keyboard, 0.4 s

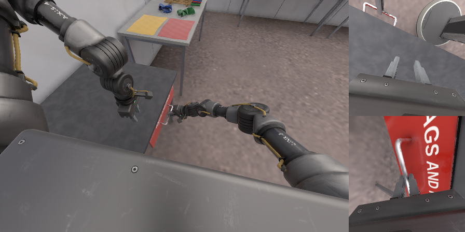R -34 717 427, -74 64 21, -62 -77 17, 12. L -180 472 275, 0 100 0, -10 0 -99, 40. Base. Head 12 60. Camera 1403, 0 87 50, 100 0 0

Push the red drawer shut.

R> d2 s1 z15 B 0 0 0.1
